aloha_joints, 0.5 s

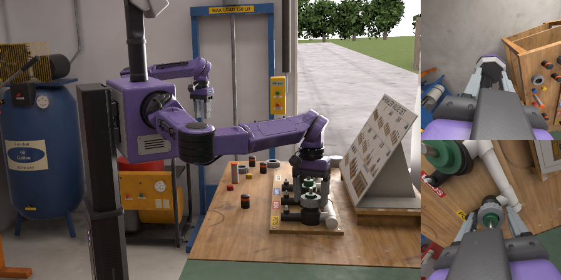R joints 125 99 55 105 -59 -110 5, 396 -525 76, 0 1 -100, 62 -79 0, 67. L joints 133 79 60 126 -37 -118 116, 390 310 186, 0 0 -100, 50 -87 0, 41. Torso joints 752. Base. Camera -308 -1578 553, 35 91 -23, 93 -37 -4
[2.318, 1.387, 1.054, 2.206, -0.639, -2.067, 2.020, 0.44, 2.174, 1.736, 0.961, 1.826, -1.035, -1.927, 0.080, 0.72, 0.752, 0.000, 0.000, 0.000]

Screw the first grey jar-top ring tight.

[2.318, 1.387, 1.054, 2.206, -0.639, -2.067, 2.020, 0.44, 2.235, 1.739, 0.906, 1.825, -1.036, -1.947, -1.079, 0.72, 0.752, 0.000, 0.000, 0.000]
